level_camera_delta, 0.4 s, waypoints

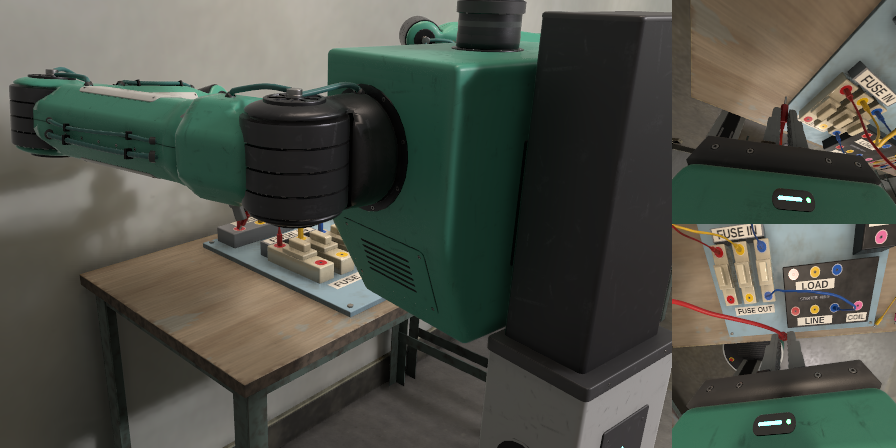R 141 288 1280, -10 99 7, 64 1 77, 11. L -173 404 1161, 30 95 -12, 38 0 93, 11. Base. Camera 558, 1 34 94, 100 -2 0

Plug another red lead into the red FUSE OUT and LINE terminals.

R520560520519491525489 L570500510492476474489 B500500500
